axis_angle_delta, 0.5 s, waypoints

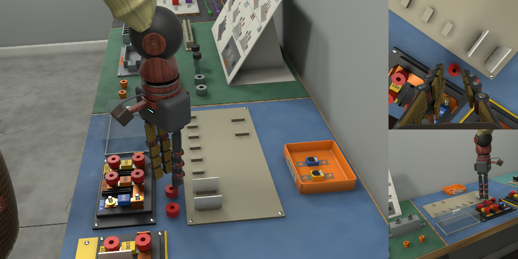R 538 80 61, 0 1 -100, 77 -64 -1, 31. Camera 696 -511 583, -15 81 -57, 99 15 -4

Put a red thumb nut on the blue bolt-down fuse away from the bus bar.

position: 0.1 -0.2 -3.1; rotation: -0.27 -0.10 0.96 2.0
